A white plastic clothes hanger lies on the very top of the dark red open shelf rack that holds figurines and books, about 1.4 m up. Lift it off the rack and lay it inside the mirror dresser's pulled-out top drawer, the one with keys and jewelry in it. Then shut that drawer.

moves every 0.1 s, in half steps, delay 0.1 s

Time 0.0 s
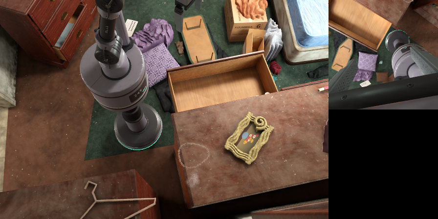C568 R512699419500600500441500420110e445673427

hold
R491504486500502500500
R477510466499504498500
R462514444497504497500
R449518428497506497500
R445520419497508497500
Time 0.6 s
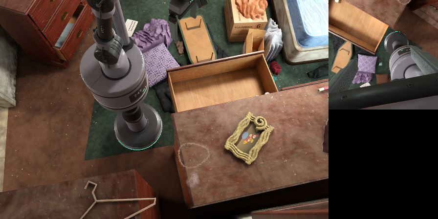C568 R508701411501600499439500421110e439671426

R444522415495508497500
R443524412495508497500
R443522412495510497500
R443522412492510498500
R443524412492508498500
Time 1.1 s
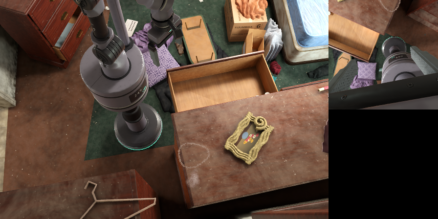C568 R492707388506600498433502426110e426670428

R443524412492508498500
R441522412492508498500
R441522412492508498500
R441522412492510498500
R441522412492510498500
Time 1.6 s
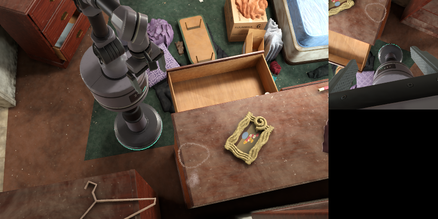C568 R475714361510599492427502432110e424670429

R441524410494508501500
R441524410494508501500
R443524410492510498500
R441524412492510498500
R440524414492508498460
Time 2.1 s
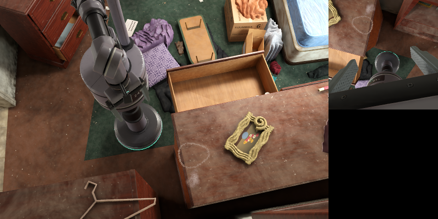C568 R459721337512599488421502439110e426670420

R441524412492508498460
R441522410492510500460
R441524410492510500500
R443524410492508498460
R441524410492508498460
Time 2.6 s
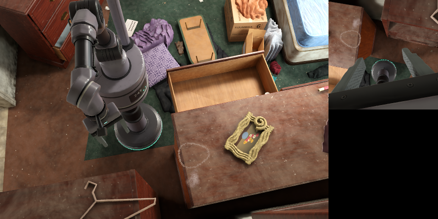C568 R443728312513598482416501445070e426673405

R441524410492508498460
R441524412494508499463
R441524412492510498500
R443524412492510500500
R446522417492508500500
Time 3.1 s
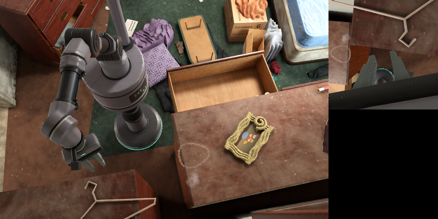C568 R427734288514596477412501452029e422683384

R454520427492506498500
R463516440494506499500
R476510461
R492504484
hold
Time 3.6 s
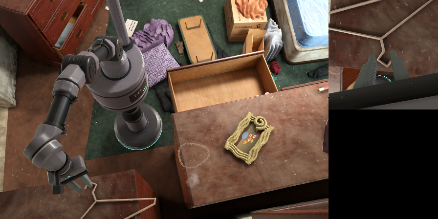C568 R417738273514595473410501456029e416696367

hold
R501504496
R505524487
R511546480498500500500
R511554478
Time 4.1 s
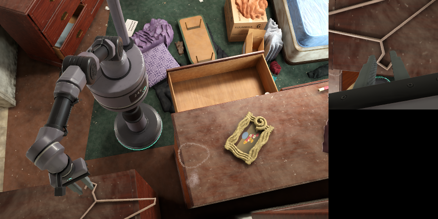C568 R418742271513595472410500456029e417697367

R510550482
R508544485
R505538487
R504528491
R503520495
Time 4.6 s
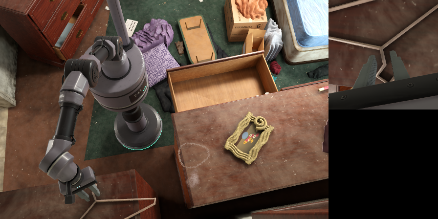C568 R421755267514595472410500456029e418699365

hold
R500502498
hold
R500502498500500500471
hold
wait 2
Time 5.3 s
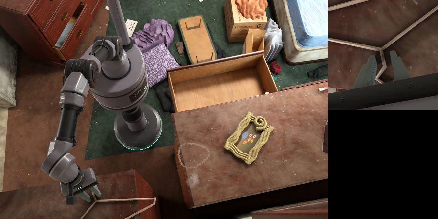C568 R421756266514595472410500457029e418700364

hold
hold
hold
hold
R500492500500500502500
R502480500
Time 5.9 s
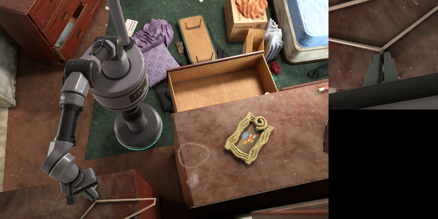C568 R421756266514595472410500457006e418700364

R503466505
R500458508
R499456512
R499462514
R502478509502498500500
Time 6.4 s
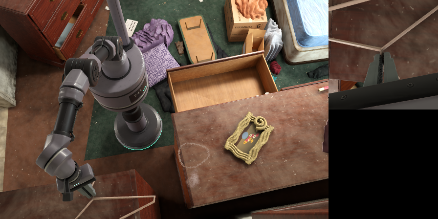C568 R421746268513595471410499457006e418699365

R501494502
hold
hold
R515500522500494500500
R535500543500486500500
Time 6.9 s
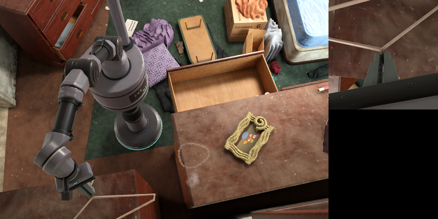C568 R421745269513595473411499455006e418699365

R552496566502478500500
R560498578504470501500
R561500578504466501500
R561500578506464501500
R561498578506462501500
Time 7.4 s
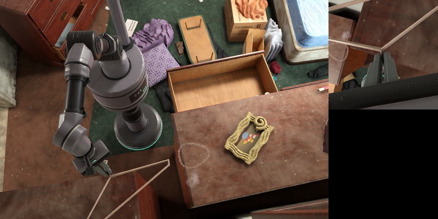C568 R437745288518596477425499434006e423684382

R562498576504462501500
R560500576503464503500
R560500578503464503500
R560500576504462501500
R560502576504462501500
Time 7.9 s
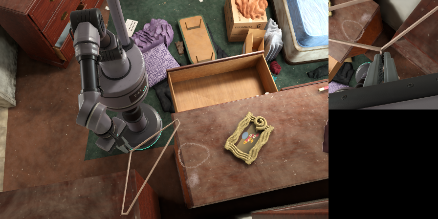C568 R452745308522596485450498414006e427676397

R558506576504462501500
R558510576504462501500
R560520576503464503500
R560530576503464503500
R558542574502462500500
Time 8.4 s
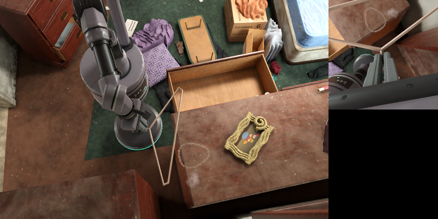C568 R469749331523597495487499401006e429672409

R557552573502464500500
R555558571501466502500
R554562568501466502500
R554564568502466500500
R552566568502466500500
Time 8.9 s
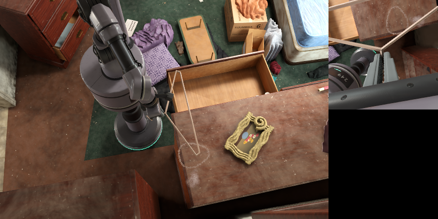C568 R483763350520598503517499402006e432672414

R552566568500466500500
R554566566500468500500
R554566566500468500500
R552566566500466500500
R552566566500466500500
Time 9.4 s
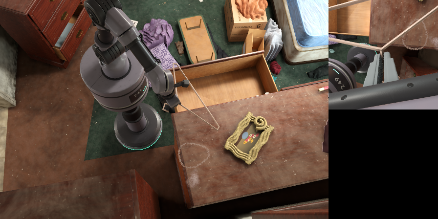C568 R499783370516598509551500414006e439673412

R554564566500468500500
R552566566500468500500
R552566566500466498500
R554566566500466498500
R554566566499468498500
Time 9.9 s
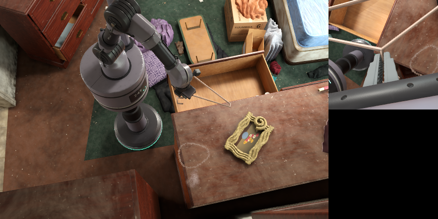C568 R513802389510599513575501434006e455678410

R554566566499468498500
R552566566500466500500
R555566564500466500500
R555566564499468498500
R554566566499468498500
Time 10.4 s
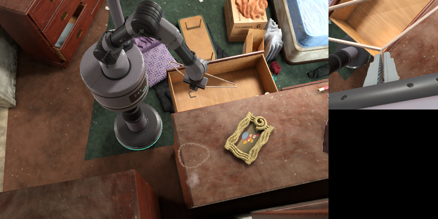C568 R527821407504599513592501462006e475689412

R554566568500468498500
R554568566500466498500
R555568564499466498500
R556566567499468496500
R556566567499470496500
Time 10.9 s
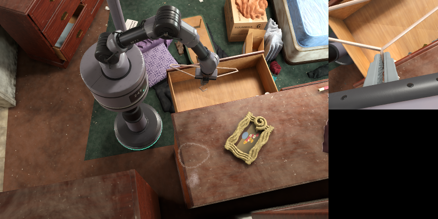C568 R540837424500599512599502490006e493705421

R554562566499470498500
R553556564499472498500
R547544554501480496500
R537530544501486496500
R521516525500492498500
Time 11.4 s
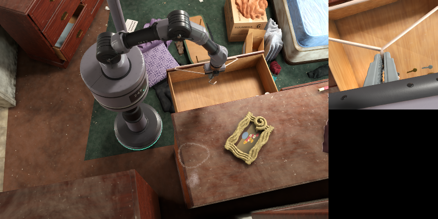C568 R554854443497599510599501517006e503724432

hold
R504500501
hold
hold
R500508500e500508500
R500522500e500522500
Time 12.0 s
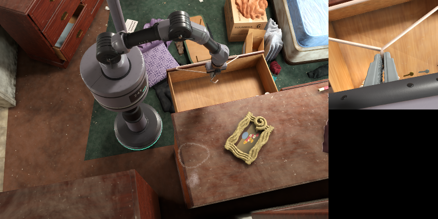C568 R556855445498599510598500519006e504728435

R500536500e500534500
R500546500e502544500
R500550500e502548499
R500544500e500544500
R500542500e500542500
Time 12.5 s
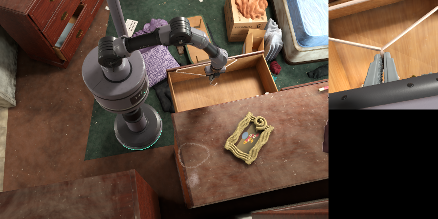C568 R556865445498599510598500519006e505738435

R500540500e500540500
R500540500e500540500
R500540500e500540500
R500540500e500538500
R500534500e500534500
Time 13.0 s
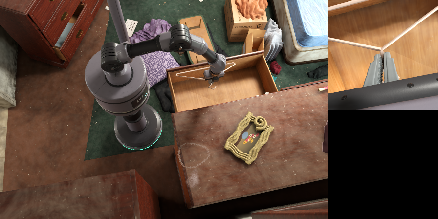C568 R556876445498599510598500519006e505749435

R500532500e498534500
R500528500e496530499
R500516500e496518499
hold
hold
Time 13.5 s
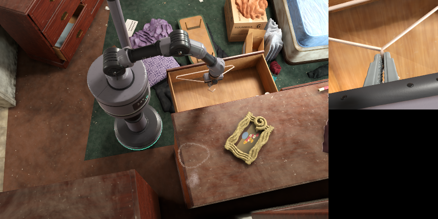C568 R556885445498599510598500519006e504758435

hold
hold
R500506500
R500528500
R500554500
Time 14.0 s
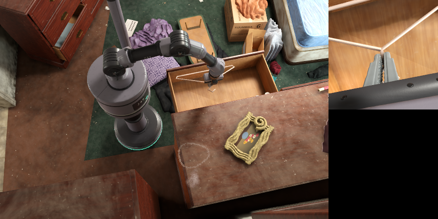C568 R556886445498599510598500519006e505758435

R501576502
R501590502
R500594502
R500588500
R502578500
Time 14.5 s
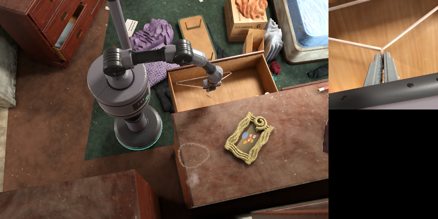C568 R556909445497599510598501519006e509776435

R502568500
R500556500
R500546500
R500536500
R500528500499500498517
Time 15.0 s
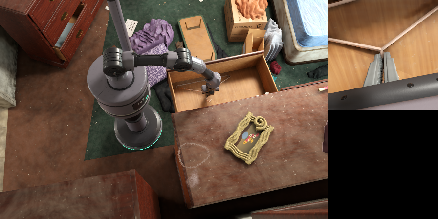C568 R556925445497599511598501519007e509794435

R500516500
hold
hold
hold
hold
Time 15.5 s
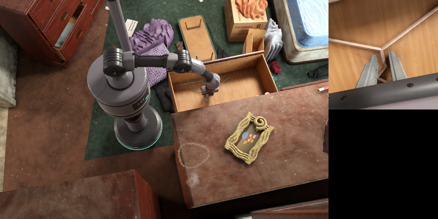C568 R556928445498599511598500519024e508797435

hold
hold
R500476500
R500450500500500500476
R500426500
R500410498
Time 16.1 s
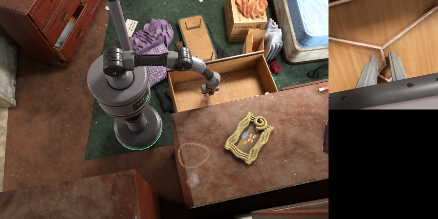C568 R556922445499599510598499519024e509791435

R500400500
R498396501
R496396507495500503500
R496398518491500502500
R492404533484500500500
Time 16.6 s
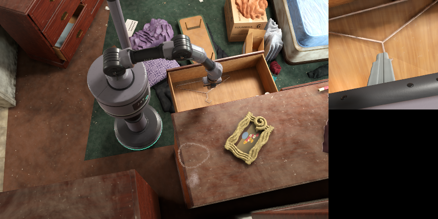C568 R556895446500600509598499519000e506765436

R488416549476500498500
R482438568474500498500
R477462581472500497500
R474484590474500498500
R471500594476500496500
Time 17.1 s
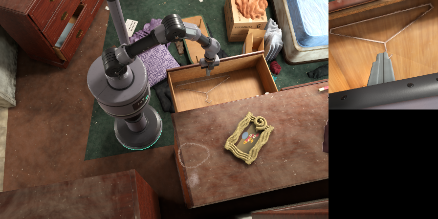C568 R553876458503600491598499519000e498750453

R469508593478500497500
R469510595478500497500
R469512595478498497500
R470518592478500497500
R478538577477500494500
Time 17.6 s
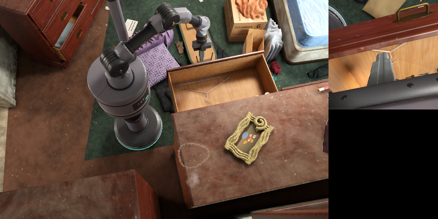C568 R543877487507594467598500519000e490759476

R485562556473500493500
R492580523474500496500
R500584492479498495500
R506564465484498496500
R510540451
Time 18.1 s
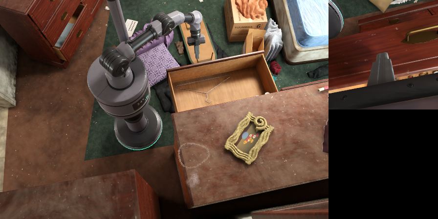C568 R540893498510583445598500519000e485793489

R511520453
R510506459
R508500457499500498500
R511500445498500500500
R516500426
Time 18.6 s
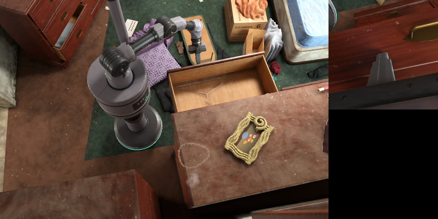C568 R542899487512581442598499519000e488792486

R518500408
R521498396
R520498392
R520498392
R519498394
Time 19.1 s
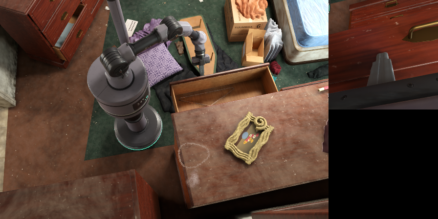C568 R547899462512581443598500520000e496781475

R519498394
R519498394
R520500392
R519500394
R518500397
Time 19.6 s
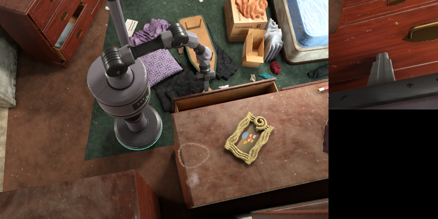C568 R553899434512581443598500520000e504776458

R519498404
R516498417
R514498433
R510500451
R508500465
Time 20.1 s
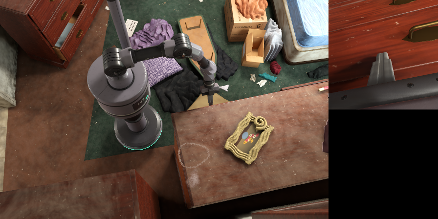C568 R557899410511581443598500519000e508776443

R505500481
hold
hold
R498490516
R491480545498500500540
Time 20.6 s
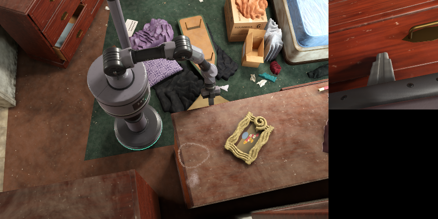C568 R558899407511582443598500519000e508776440

R484474574498500500540
R484470591500500500540
R483470590500500500540
R484472583500500500540
R486478569501500502540
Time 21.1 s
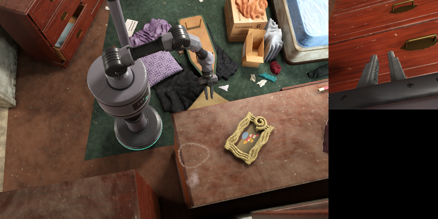C568 R554891426512581443598499520032e504769453

R489484553501500502540
R495492530501500502539
hold
hold
R500500500
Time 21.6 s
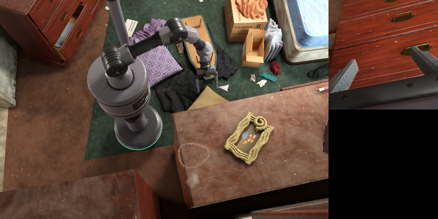C568 R552888437512581443598500520110e502767460

hold
hold
hold
hold
hold
